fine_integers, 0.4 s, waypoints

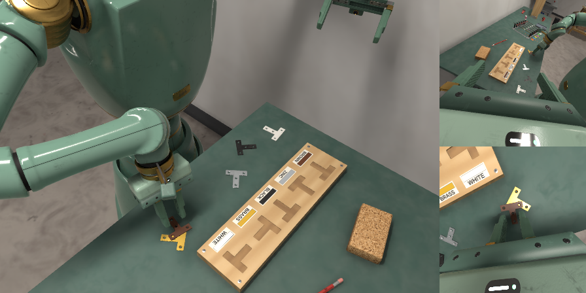R 381 -247 34, 26 -5 -96, -20 -98 0, 26. L 444 235 271, 26 -88 -40, -95 -30 3, 110. Camera 719 -480 676, -45 50 -74, 74 67 0
38134,-24739,3404,30750,-3081,4159,2634,44417,23513,27088,17705,-12764,11340,11000

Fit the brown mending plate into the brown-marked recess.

38791,-24751,2724,30581,-3199,4672,2634,44427,23491,27093,17705,-12765,11342,11000
